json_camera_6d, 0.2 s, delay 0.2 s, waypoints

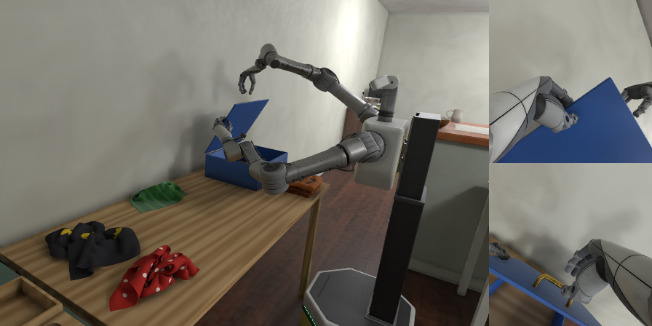R 12 -389 1773, -6 95 30, -86 -21 46, 27, tips 15 29 134, 25 72 136, 6 73 135, -11 74 131. L -88 -212 1680, 23 -46 86, 82 56 7, 4, tips 18 -46 133, 24 -66 135, 6 -66 135, -11 -68 131. Base. Camera 1426, 7 -95 -31
{"right": {"position": [0.012, -0.389, 1.773], "rotation": [-0.499, 0.233, -0.834, -0.864, -0.206, 0.459], "gripper": 0.027, "thumb": [0.015, 0.029, 0.134], "index": [0.025, 0.072, 0.136], "middle": [0.006, 0.073, 0.135], "ring": [-0.011, 0.074, 0.131]}, "left": {"position": [-0.088, -0.212, 1.680], "rotation": [0.517, -0.690, -0.506, 0.824, 0.562, 0.075], "gripper": 0.004, "thumb": [0.018, -0.046, 0.133], "index": [0.024, -0.066, 0.135], "middle": [0.006, -0.066, 0.135], "ring": [-0.011, -0.068, 0.131]}, "base": [0.000, 0.000, 0.000]}

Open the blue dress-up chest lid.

{"right": {"position": [0.017, -0.397, 1.771], "rotation": [-0.499, 0.234, -0.835, -0.864, -0.215, 0.456], "gripper": 0.028, "thumb": [0.015, 0.029, 0.134], "index": [0.025, 0.073, 0.136], "middle": [0.006, 0.073, 0.135], "ring": [-0.011, 0.073, 0.131]}, "left": {"position": [-0.088, -0.213, 1.679], "rotation": [0.524, -0.689, -0.500, 0.819, 0.568, 0.076], "gripper": 0.000, "thumb": [0.017, -0.060, 0.127], "index": [0.024, -0.061, 0.134], "middle": [0.006, -0.063, 0.133], "ring": [-0.012, -0.067, 0.130]}, "base": [0.001, 0.000, 0.000]}
